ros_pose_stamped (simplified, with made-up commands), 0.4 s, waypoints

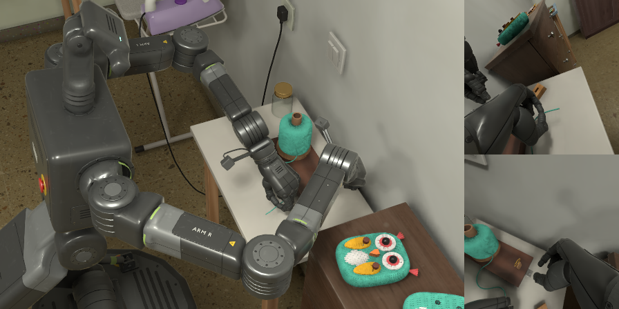R 589 -181 131, -21 40 -89, 98 8 -19, 5, tips 15 33 125, 16 61 126, 6 44 75, -10 40 66, -21 39 59. L 464 -153 38, 3 -6 -100, -40 91 -6, 0, tips 18 -40 106, 19 -51 107, 6 -44 66, -10 -41 58, -22 -40 53. Base. Camera -33 -1079 1414, 25 62 -75, 93 -37 0
right_pose: {position: {x: 0.5891, y: -0.1806, z: 0.1307}, orientation: {x: -0.673, y: -0.703, z: -0.075, w: 0.218}}
right_gripper: {position: 0.0050}
right_thumb: {thumb_x: 0.0147, thumb_y: 0.0326, thumb_z: 0.1248}
right_index: {index_x: 0.0155, index_y: 0.0613, index_z: 0.1256}
right_middle: {middle_x: 0.0064, middle_y: 0.0439, middle_z: 0.0746}
right_ring: {ring_x: -0.0096, ring_y: 0.0404, ring_z: 0.0660}
right_little: {little_x: -0.0213, little_y: 0.0393, little_z: 0.0595}
left_pose: {position: {x: 0.4636, y: -0.1532, z: 0.0385}, orientation: {x: -0.206, y: 0.978, z: -0.031, w: 0.010}}
left_gripper: {position: 0.0000}
left_thumb: {thumb_x: 0.0177, thumb_y: -0.0398, thumb_z: 0.1064}
left_index: {index_x: 0.0192, index_y: -0.0515, index_z: 0.1073}
left_middle: {middle_x: 0.0064, middle_y: -0.0440, middle_z: 0.0659}
left_ring: {ring_x: -0.0099, ring_y: -0.0405, ring_z: 0.0582}
left_little: {little_x: -0.0216, little_y: -0.0403, little_z: 0.0530}
base: {forward: 0.0000, left: 0.0000, turn_left: 0.000}

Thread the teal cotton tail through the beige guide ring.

right_pose: {position: {x: 0.5893, y: -0.1808, z: 0.1304}, orientation: {x: -0.672, y: -0.703, z: -0.075, w: 0.218}}
right_gripper: {position: 0.0052}
right_thumb: {thumb_x: 0.0148, thumb_y: 0.0324, thumb_z: 0.1248}
right_index: {index_x: 0.0150, index_y: 0.0614, index_z: 0.1258}
right_middle: {middle_x: 0.0064, middle_y: 0.0439, middle_z: 0.0747}
right_ring: {ring_x: -0.0097, ring_y: 0.0405, ring_z: 0.0653}
right_little: {little_x: -0.0212, little_y: 0.0398, little_z: 0.0589}
left_pose: {position: {x: 0.4857, y: -0.1339, z: 0.0584}, orientation: {x: -0.346, y: 0.935, z: -0.068, w: 0.032}}
left_gripper: {position: 0.0005}
left_thumb: {thumb_x: 0.0187, thumb_y: -0.0468, thumb_z: 0.1024}
left_index: {index_x: 0.0201, index_y: -0.0466, index_z: 0.1046}
left_middle: {middle_x: 0.0064, middle_y: -0.0445, middle_z: 0.0629}
left_ring: {ring_x: -0.0099, ring_y: -0.0418, ring_z: 0.0559}
left_little: {little_x: -0.0215, little_y: -0.0410, little_z: 0.0514}
base: {forward: 0.0000, left: -0.0001, turn_left: 0.000}
